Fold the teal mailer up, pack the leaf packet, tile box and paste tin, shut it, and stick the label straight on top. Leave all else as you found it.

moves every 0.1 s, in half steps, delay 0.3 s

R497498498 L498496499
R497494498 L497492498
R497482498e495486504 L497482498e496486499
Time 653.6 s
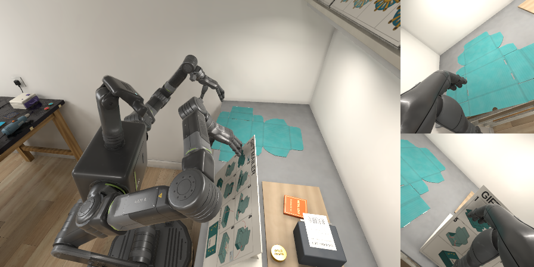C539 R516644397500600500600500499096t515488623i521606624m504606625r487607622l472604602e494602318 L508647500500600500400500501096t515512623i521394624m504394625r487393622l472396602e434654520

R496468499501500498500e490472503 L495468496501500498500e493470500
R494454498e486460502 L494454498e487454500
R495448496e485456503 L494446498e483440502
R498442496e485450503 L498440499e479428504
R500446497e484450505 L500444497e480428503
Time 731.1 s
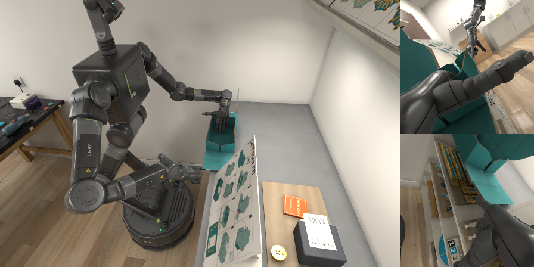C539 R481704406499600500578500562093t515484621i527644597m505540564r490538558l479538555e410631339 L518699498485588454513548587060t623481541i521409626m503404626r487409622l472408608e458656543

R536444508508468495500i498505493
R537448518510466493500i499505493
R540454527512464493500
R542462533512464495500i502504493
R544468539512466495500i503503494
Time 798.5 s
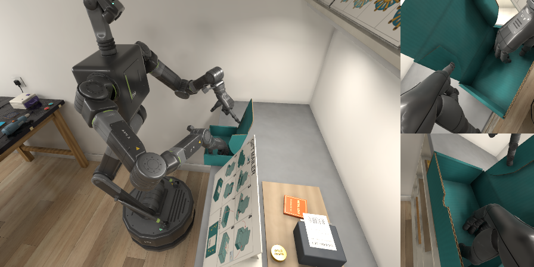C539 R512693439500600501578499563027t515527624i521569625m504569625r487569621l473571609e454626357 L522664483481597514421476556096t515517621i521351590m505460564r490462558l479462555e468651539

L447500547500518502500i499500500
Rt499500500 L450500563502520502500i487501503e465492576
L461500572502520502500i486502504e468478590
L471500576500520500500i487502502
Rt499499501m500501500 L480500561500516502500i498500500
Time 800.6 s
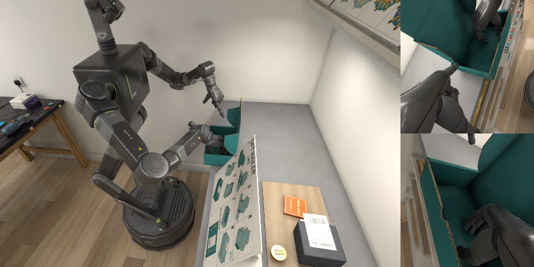C539 R513691444501600501584499554031t515523625i521569626m504569625r487569621l473571609e455629360 L509664503483597518434476571094t515517621i527356596m505460564r490462558l479462555e456648562

R532496536502530496500
R541496519500518496500e523504542
R546498503500510498500e522492525
R550498495
R551498491
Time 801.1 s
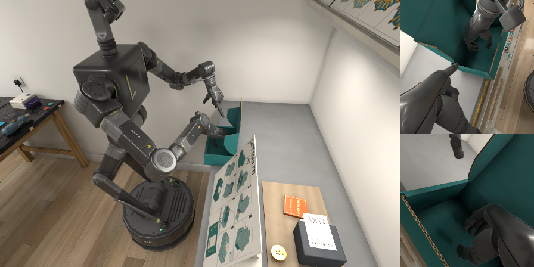C539 R520690455505600502596494526030t516524625i521569626m504569625r487569621l473571609e459638375 L509664503483597518434476571094t515517621i527356596m505460564r490462558l479462555e456648562

R551498489
R551498489
R549496491
R530494494
R498488500
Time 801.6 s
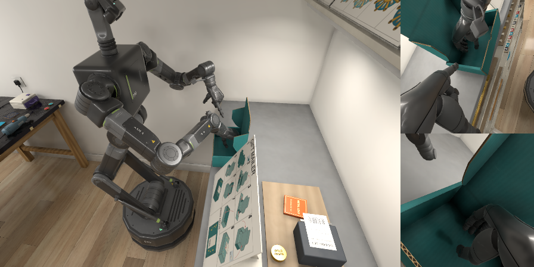C539 R534690454506600502597494523030t516524625i521569626m504569625r487569621l473571609e464636380 L509664503483597518434476571094t515517621i527356596m505460564r490462558l479462555e456648562

R470476502
R458454503e497488476
R458432503e503478476
R464418504e507472478
R466414504e509470483
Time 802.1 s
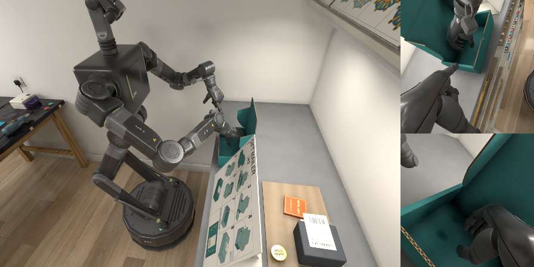C539 R535687454506600502597494523030t516524625i521569626m504569625r487569621l473571609e465634381 L509664503483597518434476571094t515517621i527356596m505460564r490462558l479462555e456648562

R466412498500498502500e511466481
R466410494498496504500
R467410488498494506500
R473422486500494506500
R483456491500496504500
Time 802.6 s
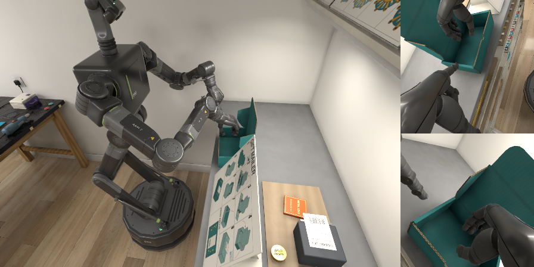C539 R527667454506600502597494524030t516524625i521569626m504569625r487569621l473571609e467627375 L509664503483597518434476571094t515517621i527356596m505460564r490462558l479462555e456648562

hold
hold
hold
hold
R498498498
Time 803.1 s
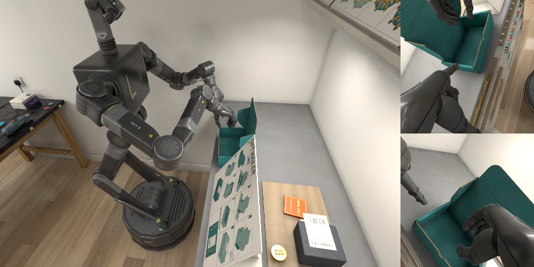C539 R522655452503600501596497527030t516524625i521569626m504569625r487569621l473571609e469621372 L509664503483597518434476571094t515517621i527356596m505460564r490462558l479462555e456648562

hold
R496496498
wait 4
R498494494e502488494
R499488488498496500500e505474488
R501478482496494500500e507456480
R502470474494492498500e506444474
R504462464492490500500e504428466
